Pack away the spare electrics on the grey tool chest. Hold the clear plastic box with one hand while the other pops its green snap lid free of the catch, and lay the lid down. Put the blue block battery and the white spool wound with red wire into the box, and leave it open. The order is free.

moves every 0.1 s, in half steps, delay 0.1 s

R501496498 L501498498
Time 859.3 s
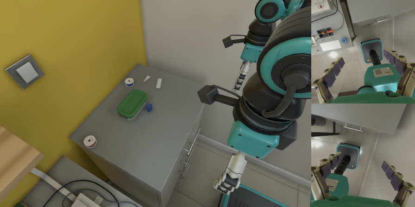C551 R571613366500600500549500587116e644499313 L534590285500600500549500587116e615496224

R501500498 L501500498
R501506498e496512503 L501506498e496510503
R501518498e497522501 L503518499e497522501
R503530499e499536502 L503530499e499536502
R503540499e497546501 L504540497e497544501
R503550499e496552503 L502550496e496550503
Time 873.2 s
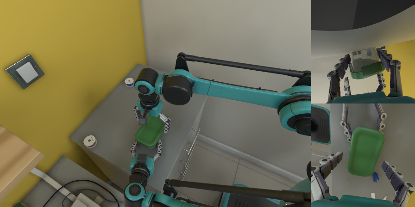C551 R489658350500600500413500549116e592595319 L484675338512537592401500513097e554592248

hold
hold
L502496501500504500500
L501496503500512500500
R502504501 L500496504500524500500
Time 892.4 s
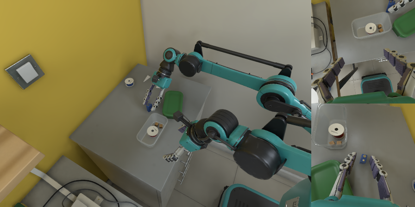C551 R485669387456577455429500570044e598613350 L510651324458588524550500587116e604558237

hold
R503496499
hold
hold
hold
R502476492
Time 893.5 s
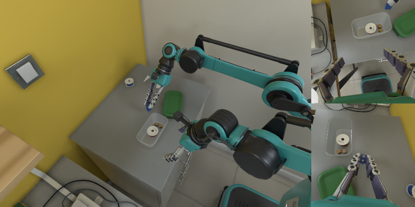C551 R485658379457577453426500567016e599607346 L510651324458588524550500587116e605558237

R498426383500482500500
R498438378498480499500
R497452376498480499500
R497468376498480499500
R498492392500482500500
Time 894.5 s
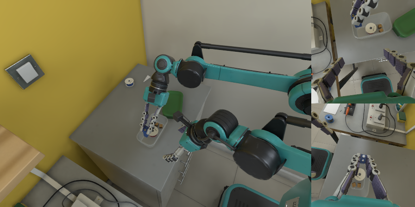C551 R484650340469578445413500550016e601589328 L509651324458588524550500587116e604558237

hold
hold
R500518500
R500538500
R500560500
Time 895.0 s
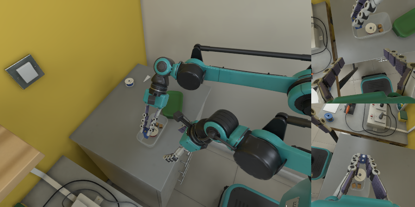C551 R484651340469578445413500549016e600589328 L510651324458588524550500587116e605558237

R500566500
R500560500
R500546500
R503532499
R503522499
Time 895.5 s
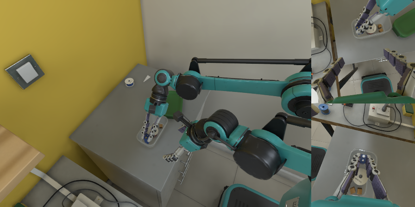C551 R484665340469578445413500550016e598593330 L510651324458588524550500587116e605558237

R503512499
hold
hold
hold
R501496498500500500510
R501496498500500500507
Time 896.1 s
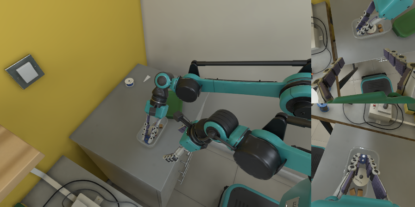C551 R484667340469578445413500550016e598594330 L510651324458588524550500587116e605558237

hold
hold
R503494499
R503478499
R503456499
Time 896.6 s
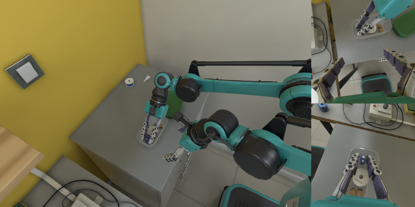C551 R484667340469578445413500549023e597594330 L510651324458588524550500587116e605558237

R505432498
R513416495500500500525
R531408491
R555410485499500502540
R570422481499500502540
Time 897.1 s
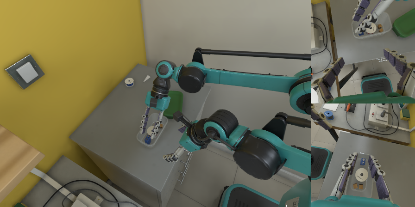C551 R487652339469578445413500549048e601588328 L510651324458588524550500587116e605558237

R575438479499500502540
R564458483500500500539
R546472487
R526484493
hold
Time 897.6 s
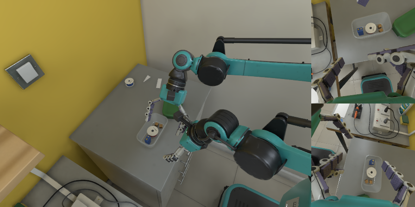C551 R500641336468578446413499550116e615574323 L510651324458588524550500587116e604558237

hold
R503496499
hold
hold
hold
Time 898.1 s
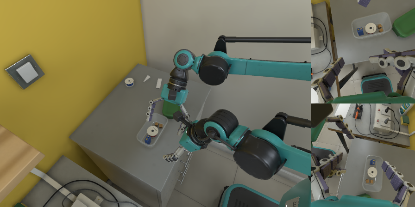C551 R501641336469578445413500550116e615574323 L510651324458588524550500587116e604558237

hold
hold
hold
hold
hold
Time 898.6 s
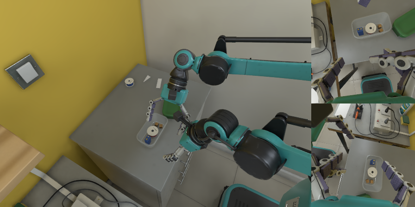C551 R501641336469578445413500550116e615574323 L510651324458588524550500587116e604558237

done
